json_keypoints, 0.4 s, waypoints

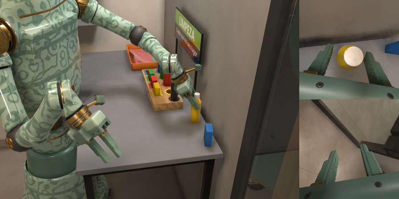R 512 -333 214, 64 0 -77, 77 -1 64, 41. L 633 203 95, 56 12 -82, 21 -98 0, 58. Base. Camera 824 -864 763, -30 80 -52, 94 35 0
{"right": {"points": [434.4, -332.6, 306.1, 488.1, -332.6, 194.5, 535.0, -332.9, 233.8]}, "left": {"points": [565.8, 188.9, 193.7, 641.3, 164.8, 95.5, 625.1, 241.4, 95.4]}, "base": [0.0, 0.0, 0.000]}

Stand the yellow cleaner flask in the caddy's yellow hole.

{"right": {"points": [434.4, -332.3, 306.1, 488.1, -332.2, 194.5, 534.9, -333.2, 233.8]}, "left": {"points": [565.5, 189.1, 193.4, 640.6, 166.9, 95.3, 625.3, 239.5, 95.1]}, "base": [0.6, -0.3, 0.000]}
